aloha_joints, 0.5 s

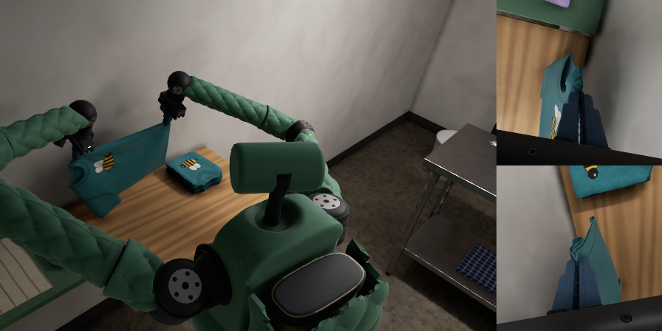R joints 81 40 -66 97 72 -95 -47, 884 -182 1169, 31 5 -95, -94 -15 -31, 3. L joints 120 42 -118 107 -89 71 -19, 821 202 1169, 31 5 -95, 94 16 31, 4. Torso joints 724. Camera -486 617 2153, 59 -55 -59, -60 -79 13
[2.088, 0.741, -2.053, 1.860, -1.551, 1.238, -0.331, 0.04, 1.412, 0.692, -1.153, 1.697, 1.249, -1.661, -0.816, 0.03, 0.724]

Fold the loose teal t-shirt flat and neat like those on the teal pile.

[2.078, 0.776, -2.098, 2.024, -1.702, 1.194, -0.163, 0.06, 1.340, 0.785, -1.172, 1.875, 1.184, -1.588, -0.730, 0.01, 0.725]
